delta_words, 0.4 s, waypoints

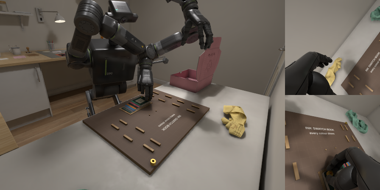R 41 315 663, 1 100 0, 1 0 -100, 6, tips 15 36 124, 24 58 125, 6 57 125, -10 42 56, -22 42 51. L 216 54 654, 0 100 0, -47 0 88, 96, tips 15 12 123, 21 -106 124, 4 -106 125, -13 -107 122, -28 -104 102. Camera 1121, 2 42 91, 100 -4 0

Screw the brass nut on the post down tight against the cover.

R down 1 tipaway 1 cw 50 tipleft 1 close 6t502515495i498493497m500494497r500500500l500500500 L right 0 tipaway 0
